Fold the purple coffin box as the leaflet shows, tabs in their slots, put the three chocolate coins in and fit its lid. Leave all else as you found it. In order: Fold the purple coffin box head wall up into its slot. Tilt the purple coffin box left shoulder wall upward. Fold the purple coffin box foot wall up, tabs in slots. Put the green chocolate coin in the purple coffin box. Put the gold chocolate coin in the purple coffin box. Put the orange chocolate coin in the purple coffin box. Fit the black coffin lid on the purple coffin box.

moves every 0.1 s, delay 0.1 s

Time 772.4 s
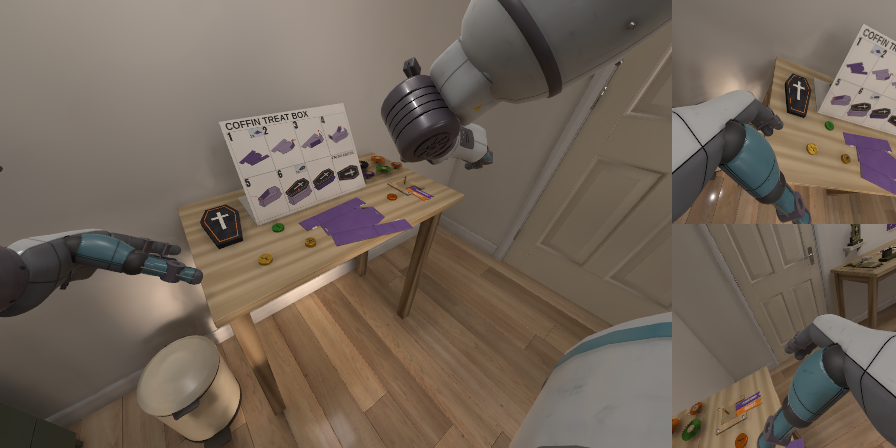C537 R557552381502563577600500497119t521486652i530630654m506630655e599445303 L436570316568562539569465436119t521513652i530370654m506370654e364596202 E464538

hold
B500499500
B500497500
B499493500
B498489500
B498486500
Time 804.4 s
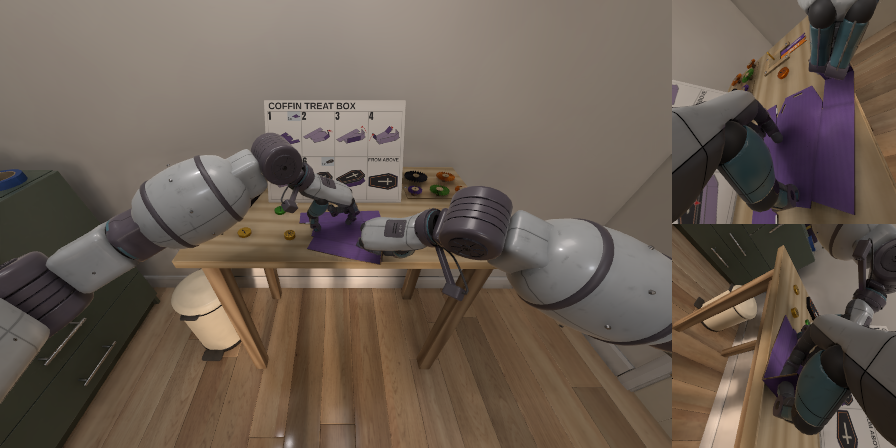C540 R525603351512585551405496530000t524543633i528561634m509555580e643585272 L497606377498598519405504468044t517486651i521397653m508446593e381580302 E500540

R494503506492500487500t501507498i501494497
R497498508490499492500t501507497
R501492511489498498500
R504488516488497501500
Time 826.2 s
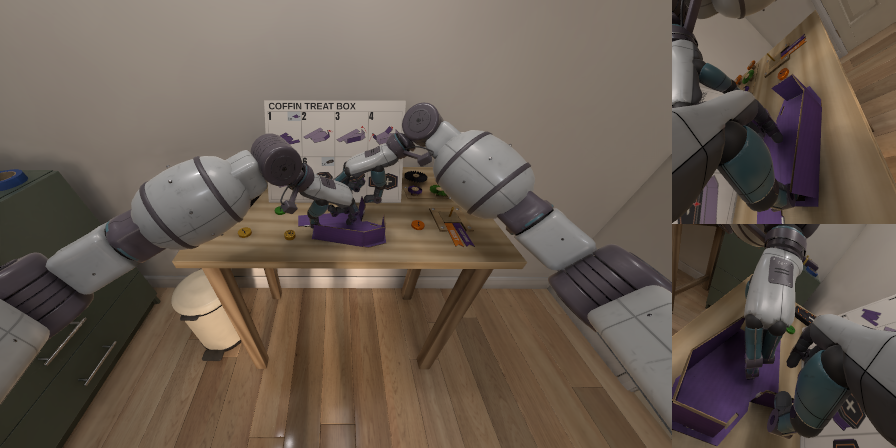C540 R514596393487599501401487510025t524528632i525591635m509554593e607581308 L497606377499598519405505469044t516485652i521397653m508446593e381580302 E500540

R499502502e502497500
R499498502t500497502
R501497503
R506500503
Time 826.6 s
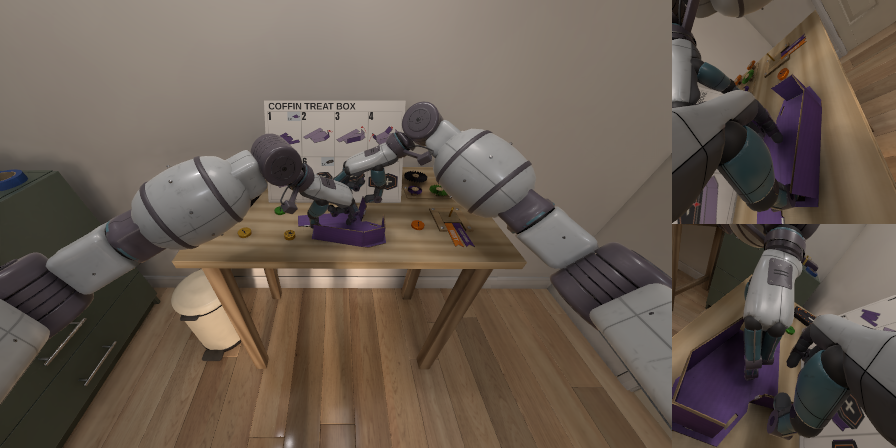C540 R513596393487599501401487510026t524526633i525591635m509554593e607580308 L498606377499598519405505469044t516485652i521397653m508446593e381580302 E500540

R511506503 L498515502i503508500
R514512504t500501499
R514515504
R512516504
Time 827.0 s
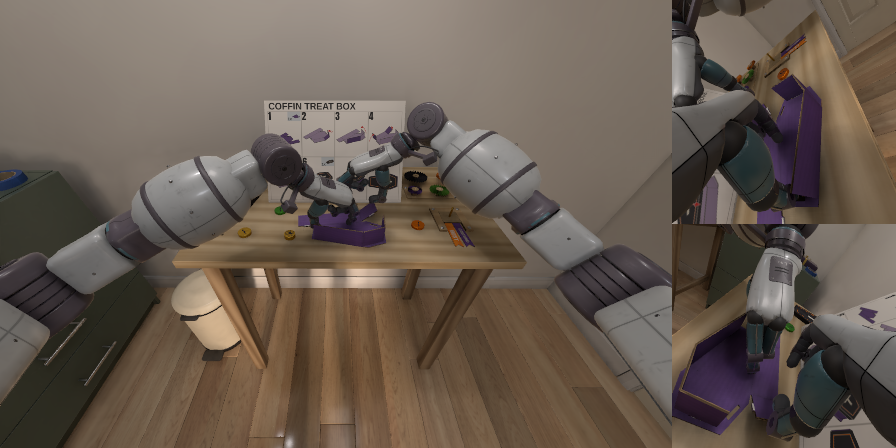C540 R517597393486599502401486510028t524525634i525591635m509554593e609581306 L497606377499598519405505469044t516485652i522397653m508446593e381580302 E500540

R507512503 Li502508500
R503506502
hold
R500502502
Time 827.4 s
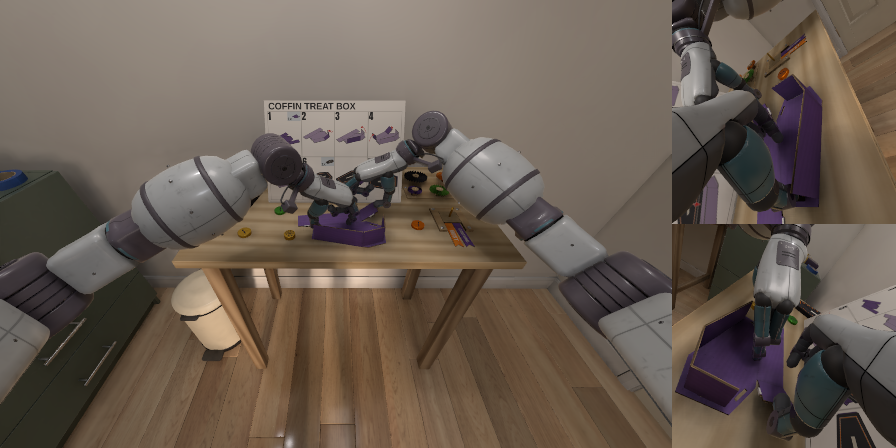C540 R520601394486599501401486510027t524525633i525591635m509554593e610582305 L497606377499598519405505469044t516486652i522397653m508446593e381580302 E500540

hold
R500503503
R501504503
hold
R501503502
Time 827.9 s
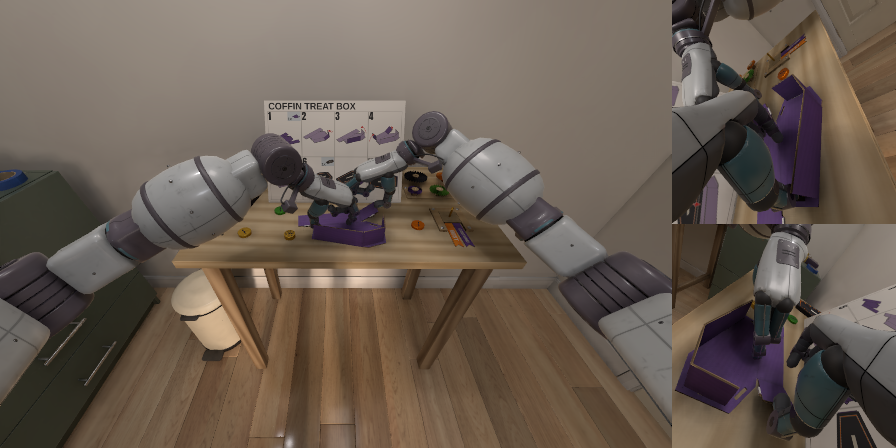C540 R521602394486599501401486510027t524525633i525591635m509554593e610582305 L498606377498598519405505469044t516486652i522397653m508446593e381580302 E500540

hold
Lt502496501i501508500
Lt503498502i501507499
R500496502 L498504501t505501502i501506493
R500488502 L498490502498502501500t505502501i502507487
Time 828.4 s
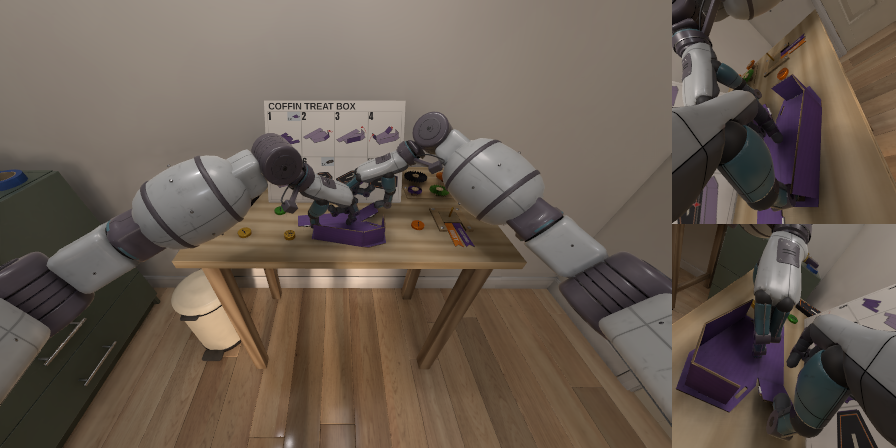C540 R521602394486599501401486510027t524525633i525591635m509554593e611582305 L497606377498598519405504469042t516485652i522399653m508446593e381580302 E500540

R501477499 L491483505498504498500t505504500i502506484
R502468492500500499500 L481484508497505496500t502500499i500501498m500500499
R506470479500499496500e513483499 L472493511495506495500t502486495i500506503m500500497
R509482466499498493500 L470500513494507495500t501499497i501501497m500500499
